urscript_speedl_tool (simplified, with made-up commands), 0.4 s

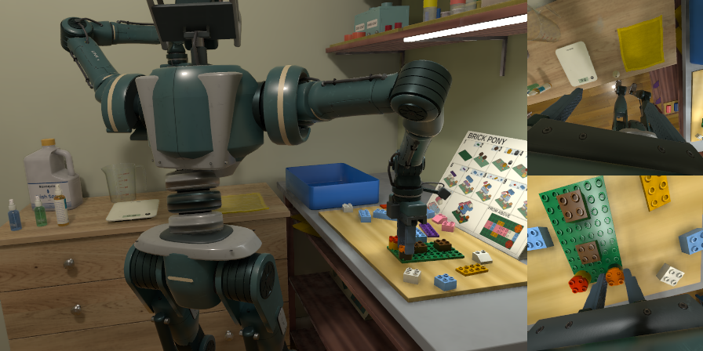R 331 415 967, 1 100 -1, 11 -1 -99, 30. L -282 63 1444, 0 100 0, 95 0 -32, 110. Base. Camera 465, -1 23 97, 100 4 0

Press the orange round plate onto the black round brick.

right: speedl(in_tool([0.000, 0.000, 0.000, 0.00, 0.00, 0.00]), a=5)
right: rq_move(160)
left: speedl(in_tool([0.000, 0.000, 0.000, 0.00, 0.00, 0.00]), a=5)
left: rq_move(0)
set_base([0.000, 0.000, 0.000])
